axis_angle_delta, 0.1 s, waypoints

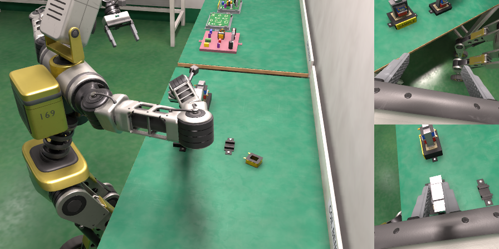R 414 -123 183, 50 49 -71, 70 -71 0, 23. L 401 355 243, 2 -72 -69, -100 -2 0, 98. Base. Camera -275 -1150 972, 45 68 -58, 84 -55 0

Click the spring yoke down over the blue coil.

right position: -0.4 1.7 -0.6; rotation: 0.19 -0.19 0.96 1.8; gripper: 1.1
left position: 0.0 0.0 -0.1; rotation: 0.87 0.36 -0.34 0.4
base: 0.0 0.0 0.0
